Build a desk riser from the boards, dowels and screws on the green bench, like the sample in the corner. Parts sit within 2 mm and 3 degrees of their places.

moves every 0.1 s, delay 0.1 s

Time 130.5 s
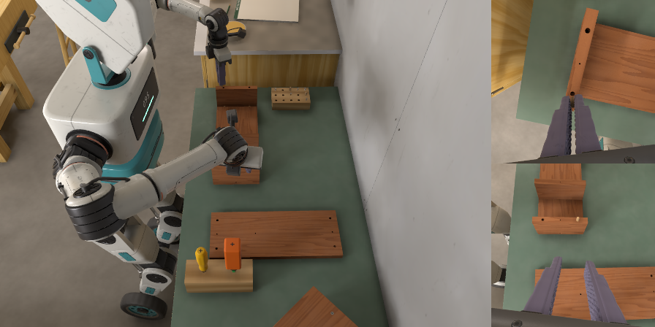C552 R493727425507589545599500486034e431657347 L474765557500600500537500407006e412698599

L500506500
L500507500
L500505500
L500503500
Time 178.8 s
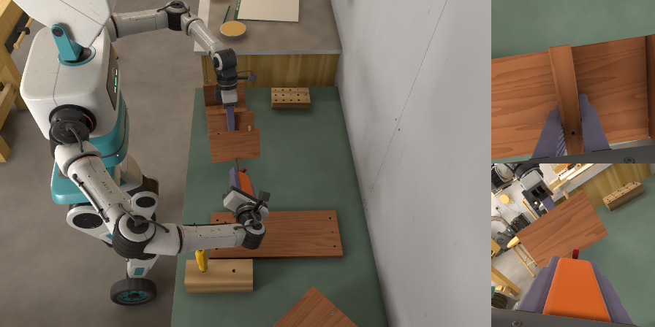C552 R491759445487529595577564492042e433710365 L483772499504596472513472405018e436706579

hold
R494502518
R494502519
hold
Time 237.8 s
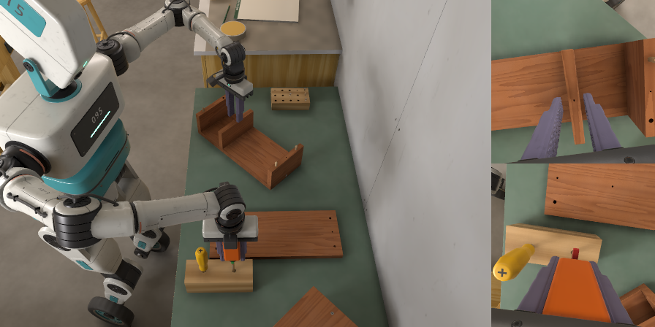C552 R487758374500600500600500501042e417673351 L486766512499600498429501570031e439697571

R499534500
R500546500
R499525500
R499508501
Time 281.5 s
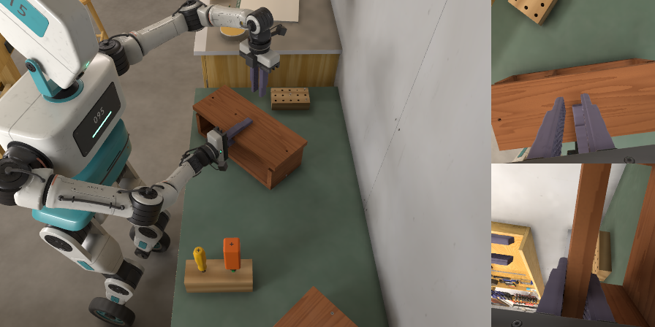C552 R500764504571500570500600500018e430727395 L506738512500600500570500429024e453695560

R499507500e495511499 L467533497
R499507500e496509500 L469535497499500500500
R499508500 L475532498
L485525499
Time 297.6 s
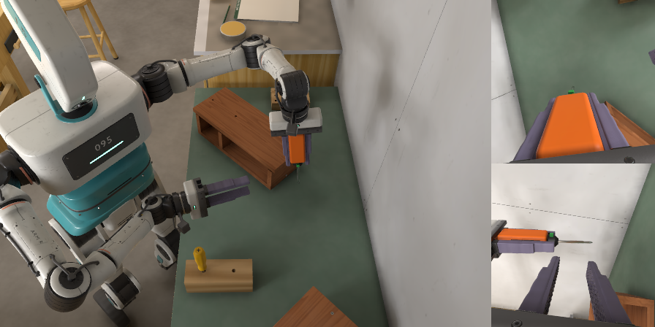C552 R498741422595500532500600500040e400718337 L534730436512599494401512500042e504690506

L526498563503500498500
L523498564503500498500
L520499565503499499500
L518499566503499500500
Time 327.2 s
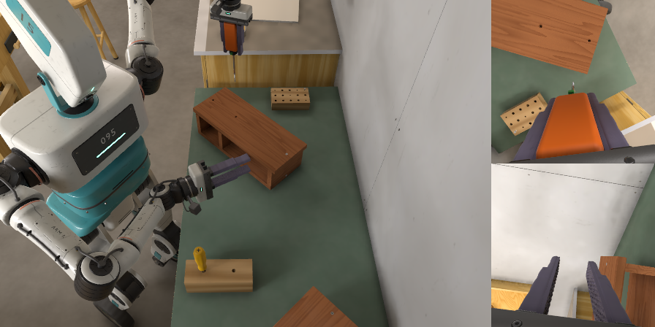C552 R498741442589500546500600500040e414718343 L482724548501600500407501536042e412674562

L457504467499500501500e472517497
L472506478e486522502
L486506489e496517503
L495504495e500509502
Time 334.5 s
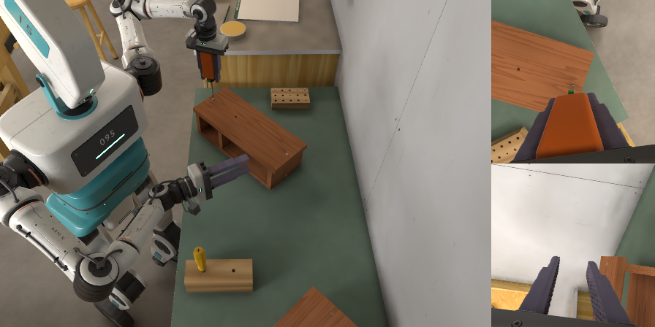C552 R498741441589500546500600500040e415718343 L465740534500600500406500534042e399692563

L500515500
L500515500
L500515500
L500515500
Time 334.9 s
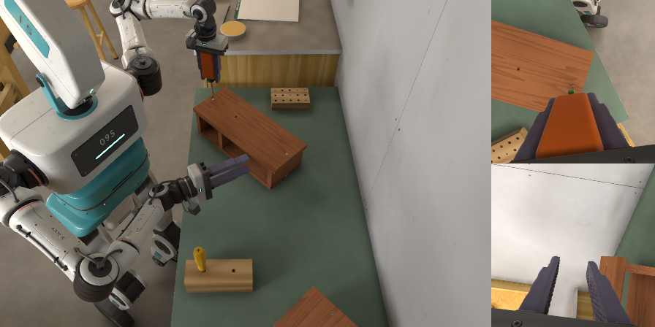C552 R498741441589500546500600500040e415718343 L465741534500600500406500534042e398692563

L500515500
L500515500
L500515500
L500516500
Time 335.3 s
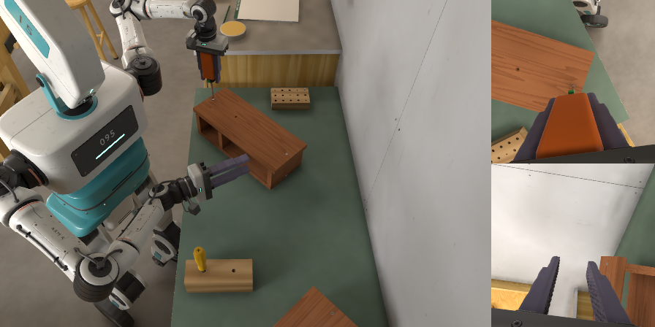C552 R498741441589500546500600500040e415718343 L465741534500600500406500534042e398692563

hold
hold
hold
hold
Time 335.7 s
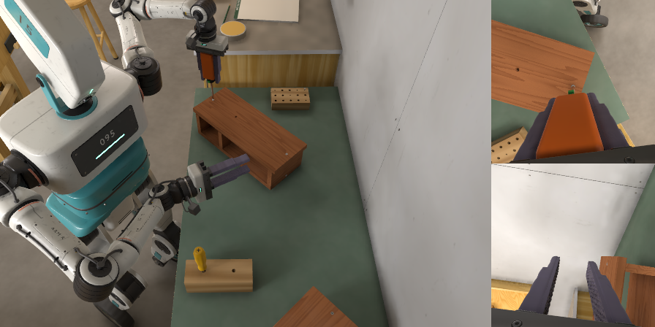C552 R498741441589500546500600500040e415718343 L465741534500600500406500534042e398692563

hold
hold
hold
Le500508501
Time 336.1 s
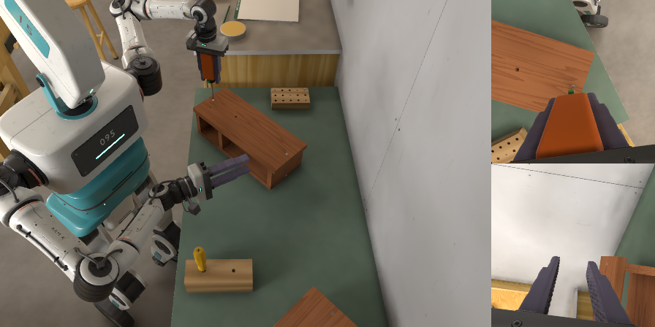C552 R498741441589500546500600500040e415718343 L465741534500600500406500534042e398692563

hold
L500514500
L500515500
hold
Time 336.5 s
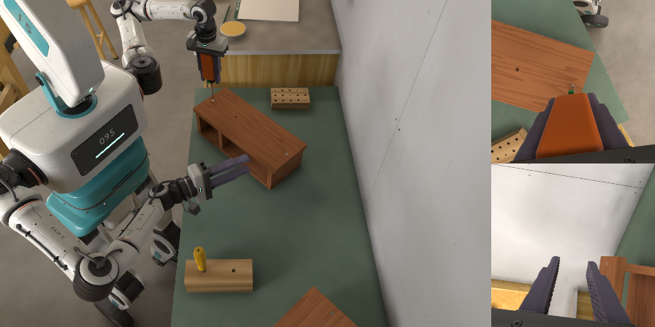C552 R498741441589500546500600500040e414717343 L465742534500600500406500534042e399693563

L500515500
L500515500
L500515500
L500516500
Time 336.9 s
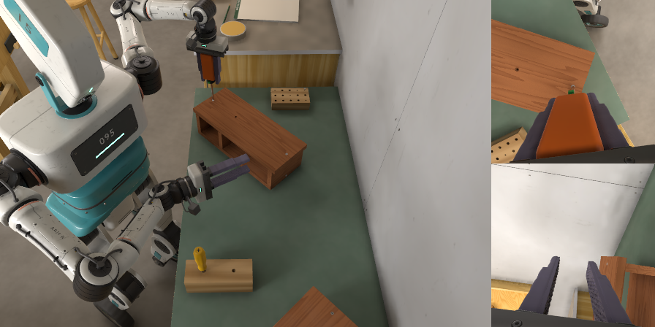C552 R498741441589500546500600500040e414718343 L465742534500600500406500533042e399693563

hold
hold
hold
hold
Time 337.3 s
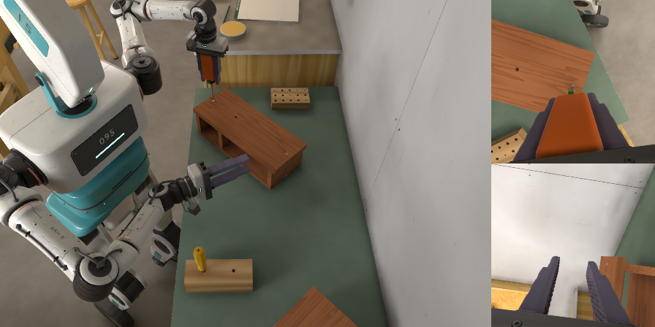C552 R498741441589500546500600500040e414717343 L465742534500600500406500533042e398693563

hold
L500515500
hold
hold
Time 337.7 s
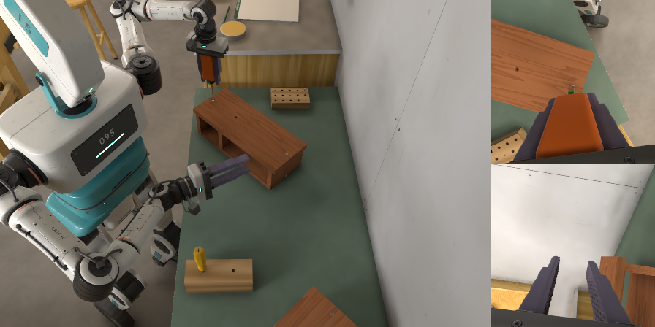C552 R498741441589500546500600500040e414717343 L465743534500600500406500533042e398693563

hold
hold
L500515500
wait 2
L501516500
hold
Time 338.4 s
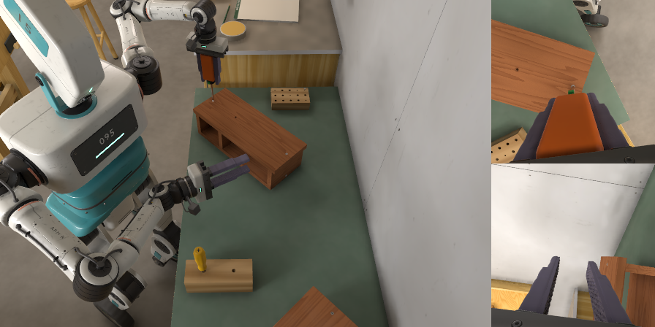C552 R498741441589500546500600500040e414717343 L465743534500600500406500534042e398693563

hold
hold
R502492502e504486500 L500513500e499508499
R502480502e508472500 L500509500500501500500e499507501
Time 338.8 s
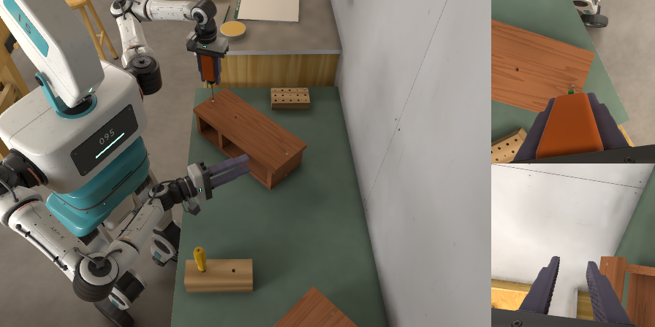C552 R498741441589500546500600500040e414717343 L465743534500600500406500534042e399693563

R501466502e509455501 L500502500
R501455501e507448500 L500494500500501500500
R500456500e502452502 L500487500500500500500
R499464500e500456504 L500483500
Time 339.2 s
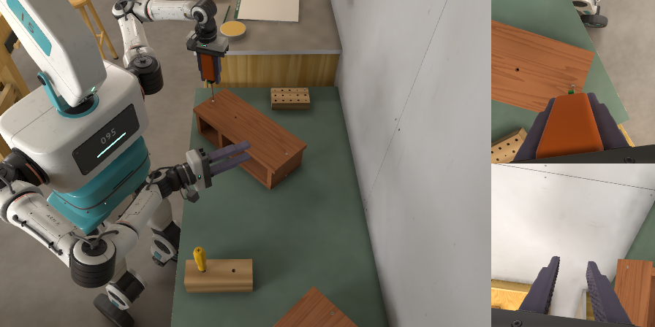C552 R498724442589500546500600499040e418700343 L465741534500600500406500534042e399694563

R500478500e500471505 L500486500
R500492500e500488503 L500492500
R500499499 L500496499
hold
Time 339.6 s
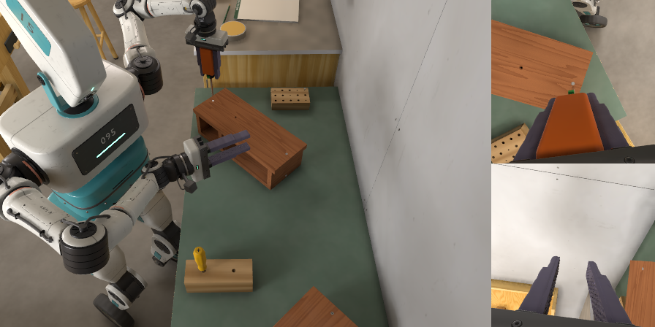C552 R498716442589500546500600500040e417686345 L465736534500600500406500534042e400692563

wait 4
L500500500
hold
hold
hold
L499500500 B500500496
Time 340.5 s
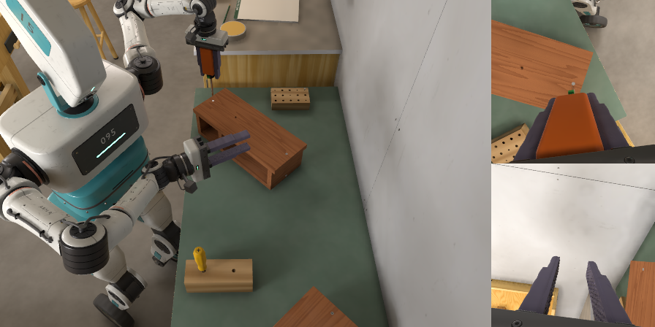C552 R498716442589500546500600500040e417686345 L466736534500600500406500534042e400692563

B501500486
L500499500 B501500471
L501499499 B502500457
R500500499 B503500445
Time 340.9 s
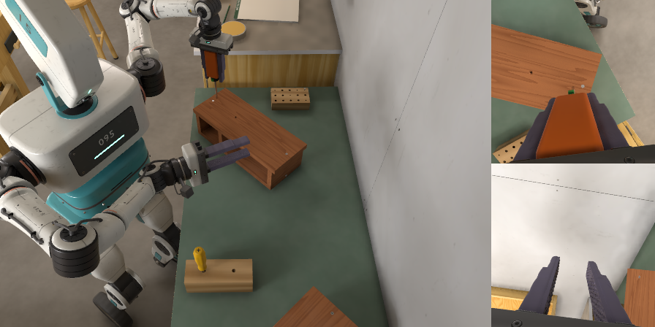C552 R498716432592500539500600500040e409686342 L473736526500600500409500541042e410692561

B503500436
R500500499 L501499499 B503500431
L500499499 B503500430
R500500499 B503499433
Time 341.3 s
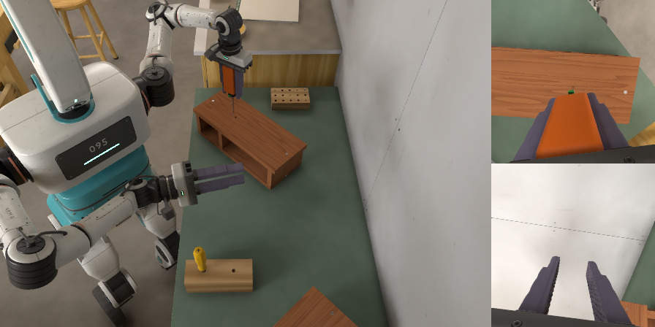C552 R494716410598500521500600500040e394686337 L487736507500600500418500557042e429692554

B503499438
B503500447
R500501501 B502500459
B501500473
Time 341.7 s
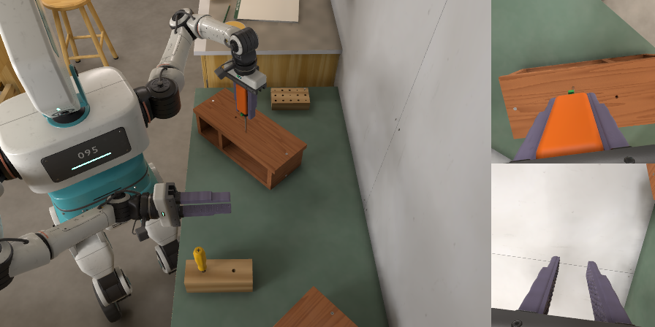C552 R486716388600500504500600500040e373686336 L497736486500600501429500571042e449692542

R500500501 L499499501 B500500487
R500499501 L499499502 B495500499
B485500506
B473500510
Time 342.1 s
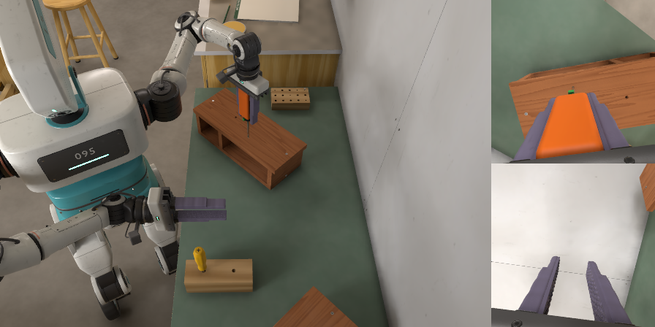C552 R484717388600500501500600500040e367686338 L497736485500600501432499573042e452692541

L499499502 B461500512
B452499515
B445499518
R499500501 B440499519
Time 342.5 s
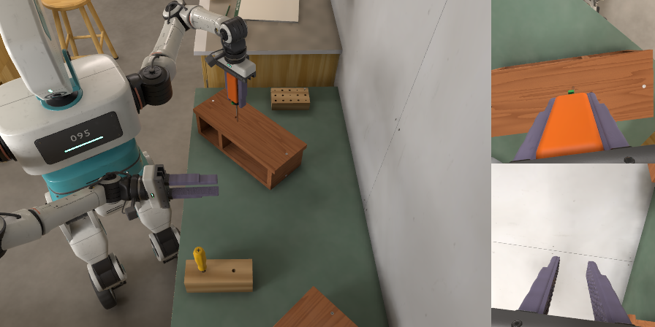C552 R477716407600500505500600500040e364686350 L487736504500600501429500570042e442692555

B437499520
R500500501 B437499520
B440499519
R500500499 B446499517
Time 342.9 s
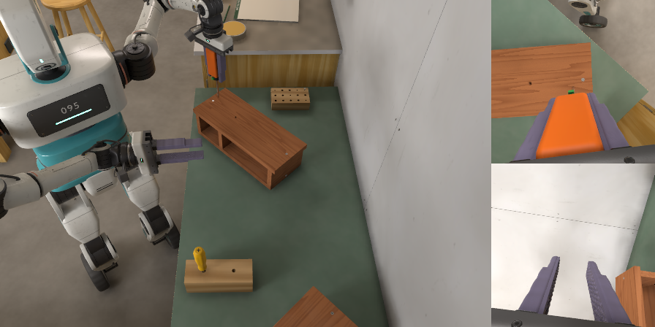C552 R466716438599500511500600499040e356686373 L469736535500600500425500566042e421692583

B453499515
B462499513
B472500509
B484500505
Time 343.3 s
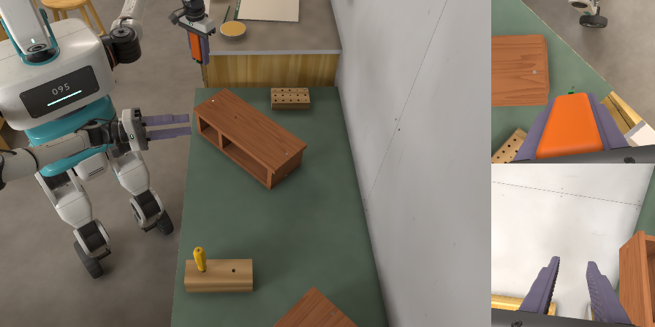C552 R456716459599500515500600499040e349686391 L454736556500600500422500562042e404692603

R501501498 B498500504
B512500511
B526501523
B538501536
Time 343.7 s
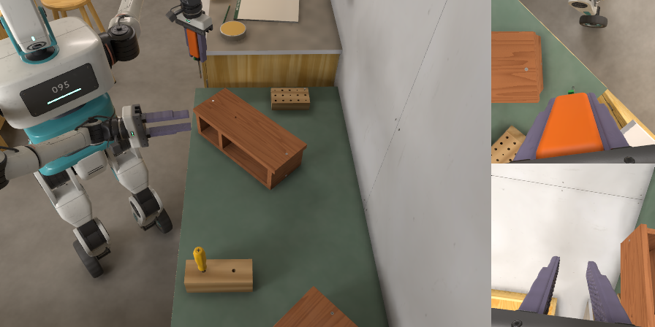C552 R457716461598500518500600499040e350686393 L453736558500600500420500560042e400692606

R502501500 L501499500 B548502546
L500499500 B555503552
B558503555
B557503554
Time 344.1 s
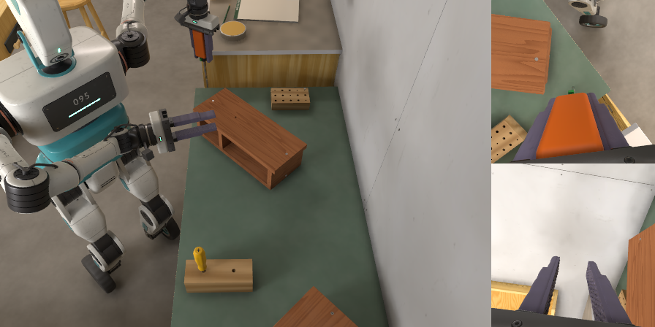C552 R477716461595500532500600500040e378686379 L459736557500600500412500548042e399692597

B552502549
B543502541
B532501531
B518501518
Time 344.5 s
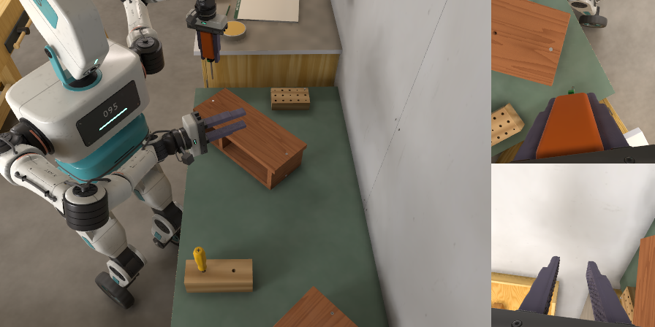C552 R497717464589500545500600500040e412686369 L465736557500600500406500535042e400692587

R498499500 L499499500
hold
hold
hold
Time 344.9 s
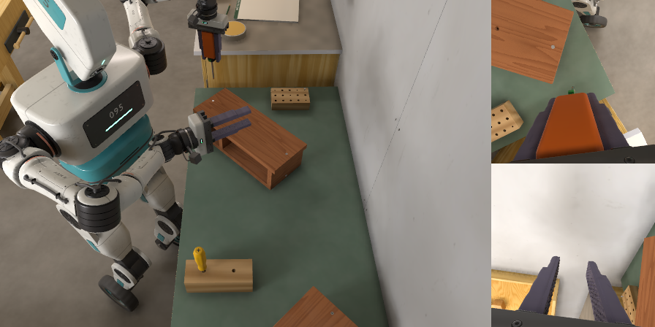C552 R498716465588500547500600500040e419686367 L465736557500600500406500533042e400692586

hold
hold
hold
L510501502
L523504504
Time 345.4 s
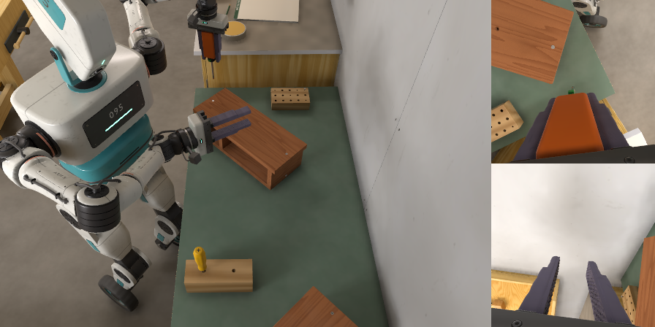C552 R499716465588500547500600500040e419686367 L465736557500600500406500533042e400692586

L539508507
L552510509
L558512510e548487504
L561512511e550486500
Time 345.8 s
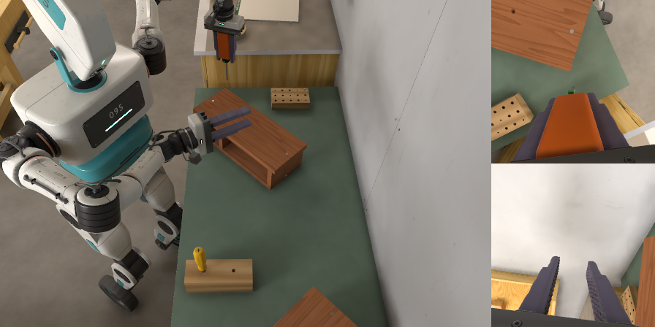C552 R499716465588500547500600500040e419686367 L481740560499600500406499533042e415690589

L562512511e551496498
L562512512e551504495
L562512512e552508491
L562511511e553513487
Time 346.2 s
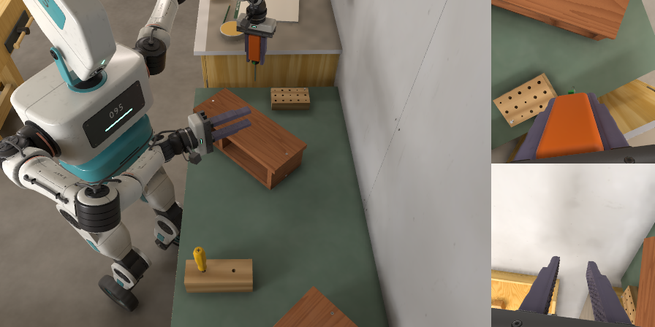C552 R499716465588500547500600500040e419686367 L508746565499600500406499533042e438687588

L562511511
L561511511500500498500
L558511511
L554510510
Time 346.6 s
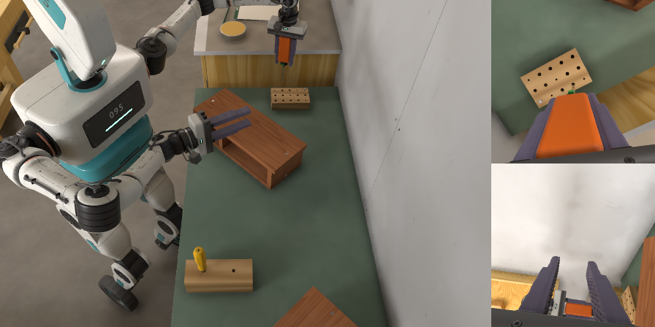C552 R499716465588500547500600499040e419686367 L535752569499600499406499533042e462694579

L543508508
L531504506
L517500504
L506498501
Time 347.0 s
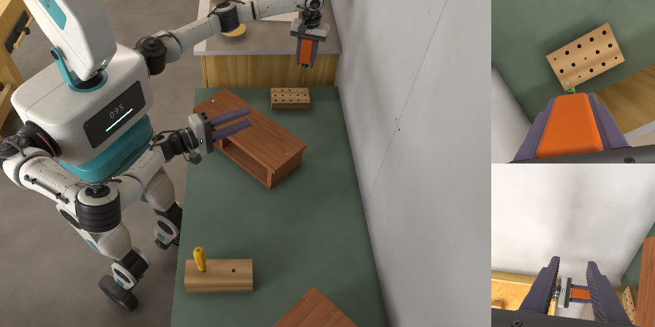C552 R499716465588500547500600500040e419686367 L554756573499600499406500533042e481701565

hold
hold
hold
hold
hold
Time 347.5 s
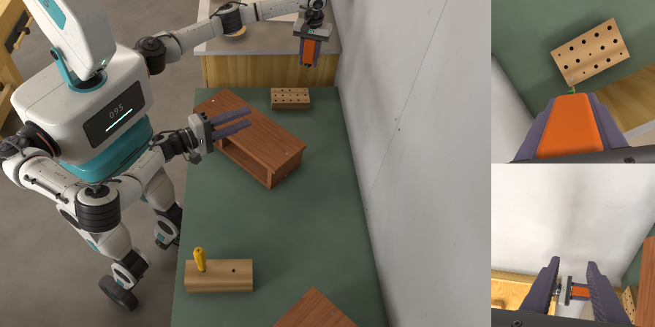C552 R499716465588500547500600500040e419686367 L556756573500600500406500533042e482701563

L499498500
hold
L500498500
hold
hold
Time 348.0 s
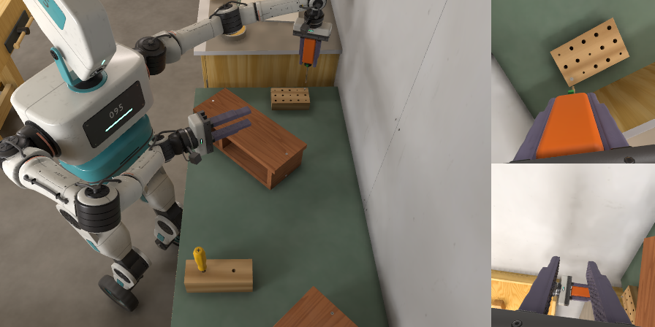C552 R499716465588500547500600500040e419686367 L556756573500600499406500533042e482701563

L498502494
L497505489
L498505492
L499504497
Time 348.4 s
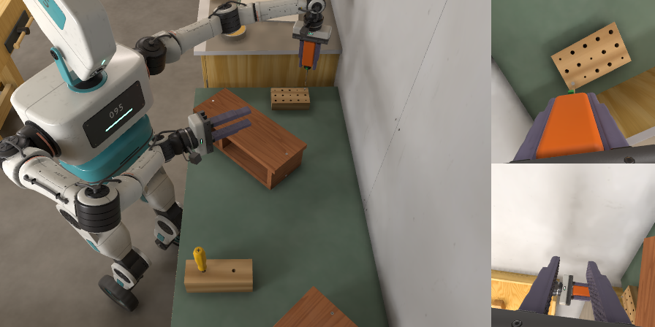C552 R499716465588500547500600500040e419686367 L555758570500600500406500533042e481701565

L500503500
L500502500
L500503499
L499503500500501501500
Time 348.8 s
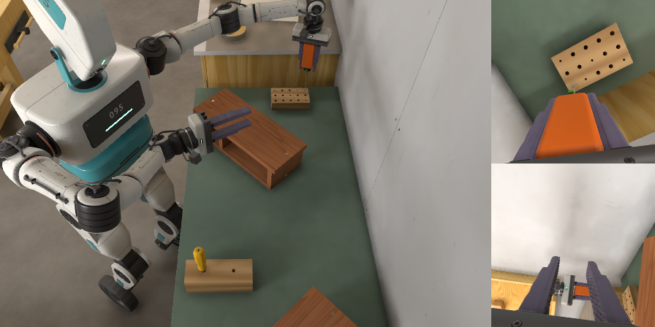C552 R499716465588500547500600500040e419686367 L555760570500600499406500533042e480701565

L499504500
L499505500
hold
L500504500
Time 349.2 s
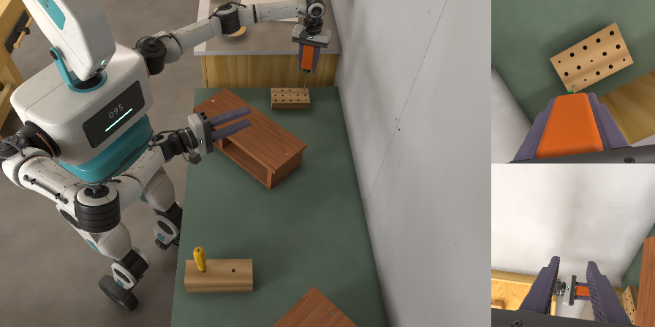C552 R499716465588500547500600500040e419686367 L555761570500600500406500534042e481702565

hold
hold
L499502500
L499500500
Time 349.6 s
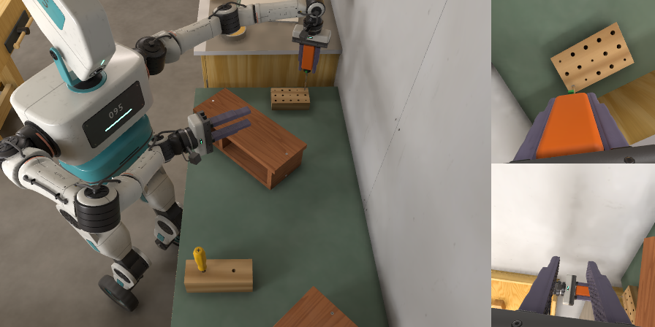C552 R499716465588500547500600500040e419686367 L555761570500600499406500534042e480702565

L500499500
L500497500
hold
hold
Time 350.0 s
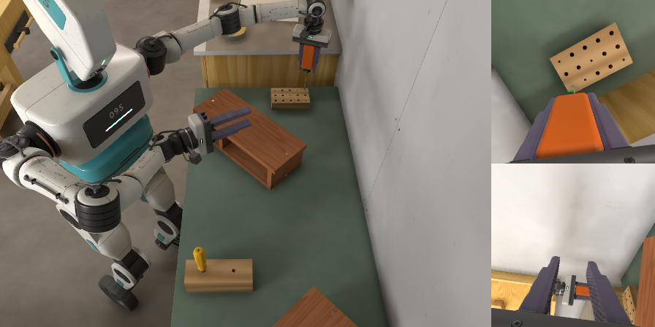C552 R499716465588500547500600500040e419687367 L555760570499600499406499534042e481702564

hold
L500497500
L501495500
L501494500
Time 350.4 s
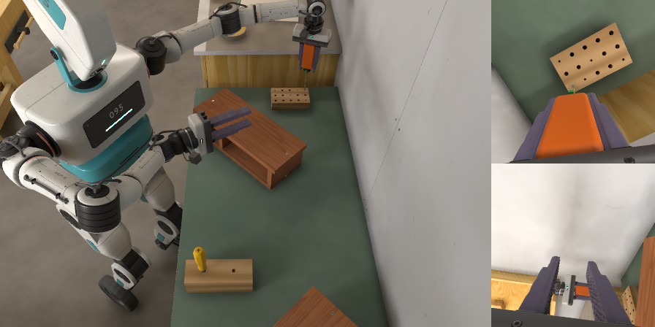C552 R499716465588500547500600500040e419686367 L555760570499600499406499534042e481702564

L500494499
L499492500
L499491500
L500489500
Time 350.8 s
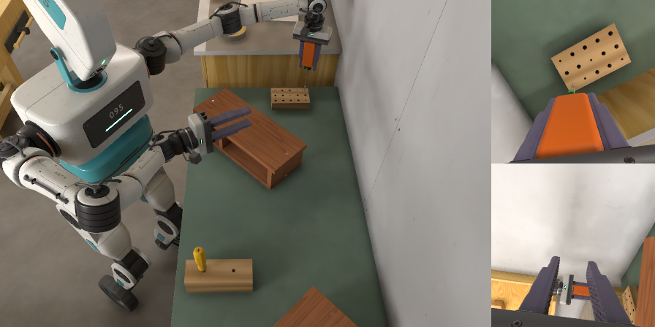C552 R499716465588500547500600500040e419686367 L555757570499600499406499534042e481701564

L500488500
L500487500
L500485500
L499483500
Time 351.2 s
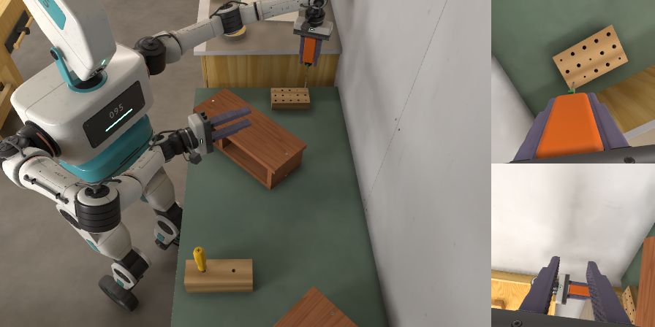C552 R499716465588500547500600500040e419686367 L555752570499600499406500534042e482700563

L499483499
L500489499
hold
hold
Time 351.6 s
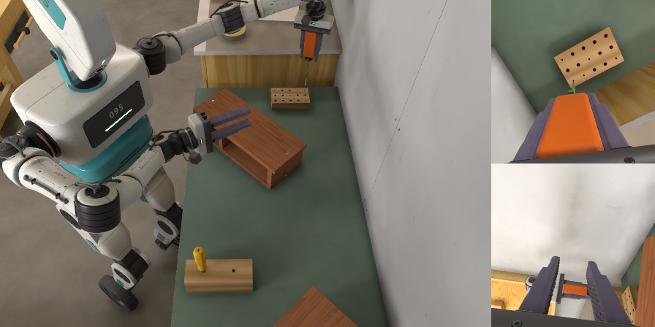C552 R499716465588500547500600500040e419686367 L555747570499600499406499534042e483699562

hold
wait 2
L500492499500499498500
L502484495499500496500
L506471485497500490500
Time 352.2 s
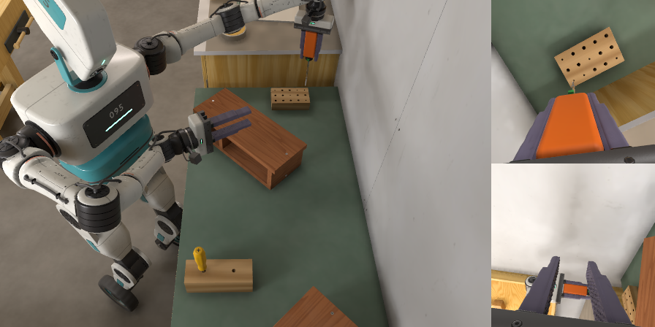C552 R499716465588500547500600500040e419686367 L555746570500600500406500533042e483699562

L509461474495500483500
L506455465494500478500
L500455458492500477500
L488464452492501481500
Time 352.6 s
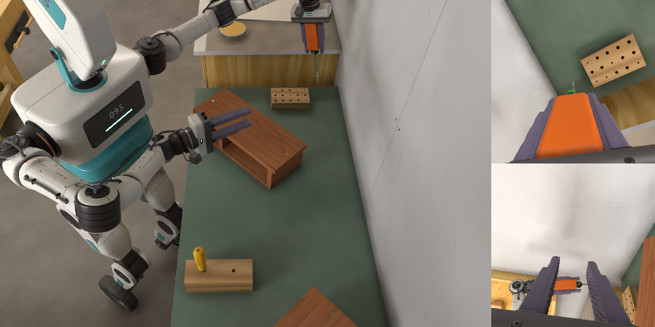C552 R499716465588500547500600500040e419687367 L558728557528596493410529532042e470696574

L475476451493501488500e469496521
L463488453495501495500e476501515
L454497458496501501500
L447503463499501507500
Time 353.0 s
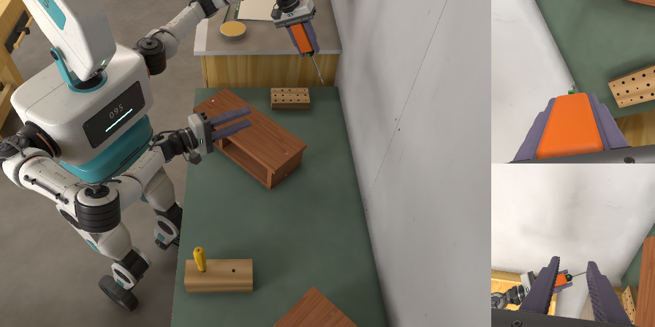C552 R499716465588500547500600500040e419687367 L548720539543589486416546530042e461695580

L442506468501501511500
L440507472502500514500
L438506475503500516500
L436505478505501517500
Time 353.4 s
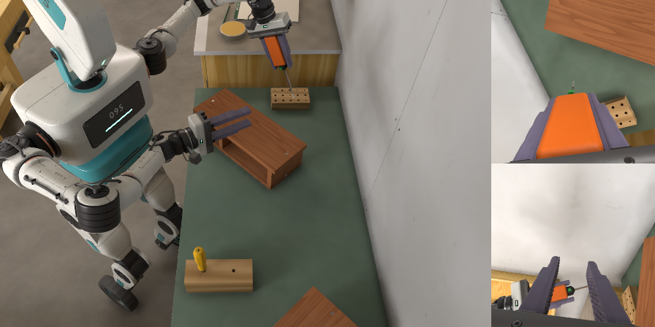C552 R499716465588500547500600500040e419687367 L524722525531594486411534531042e457694582

L438505481506501516500
L451505487506500513500
L464504492505500510500
L470504493503500509500e507498494
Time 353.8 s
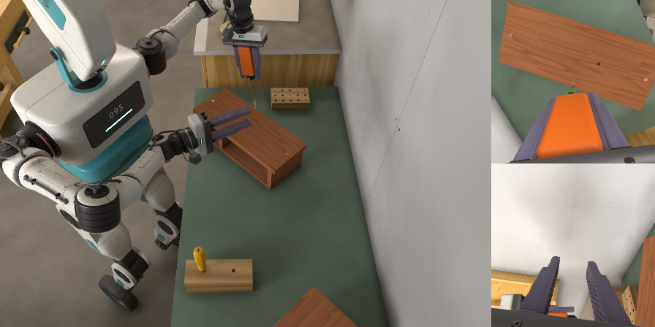C552 R499716465588500547500600500040e419687367 L498724517511599495406512533042e462695579

L476505494503500508500e504496496
L483506496502500505500
L491505497501500503500
L497501499
